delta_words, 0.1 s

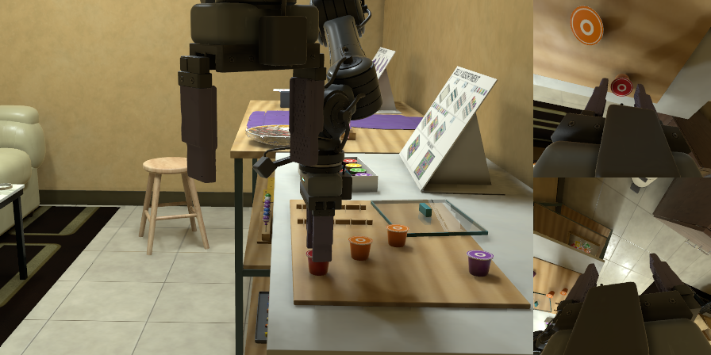R -9 111 520, 0 100 0, -80 0 -60, 94. L 83 339 928, 1 100 0, 8 0 -100, 49. Base. Camera 389, 0 24 97, 100 -1 0

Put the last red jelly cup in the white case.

R right 0 L down 7 tipaway 0 B500500500
